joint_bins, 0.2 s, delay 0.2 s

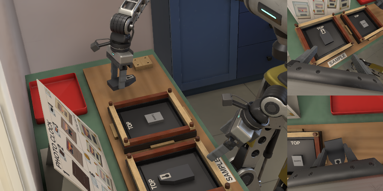R joints 103 50 -120 93 -89 61 35, 510 -281 97, 17 2 -98, 11 -99 0, 51. L joints 10 73 -18 134 -109 56 3, 388 213 142, 45 -46 -77, -71 -71 0, 110. Torso joints 431. Base. Camera 872 1083 955, -26 -79 -55, -93 36 -8

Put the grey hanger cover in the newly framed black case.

127 127 129 130 131 126 100 95 127 128 128 128 127 127 128 255 129 128 128 128
